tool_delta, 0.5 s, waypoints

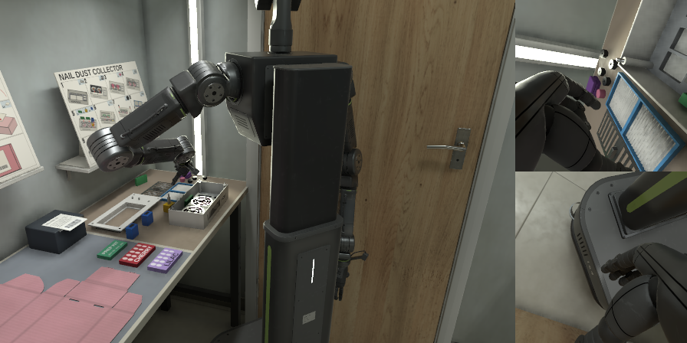R 343 926 1196, 29 82 49, -43 57 -70, 81, tips 13 -10 103, 18 89 104, 3 90 105, -11 90 102, -24 88 86. L -284 548 1326, -48 86 19, -33 2 -94, 48, tips 13 2 104, 12 -80 105, 5 -36 62, -8 -33 55, -18 -33 50. Base. Camera 1400, 1 36 93, 100 -2 0

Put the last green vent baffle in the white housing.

R500500500500500500500t500500500 L347422641513454518499t500500500i501500500m500500499r500500500l500500499
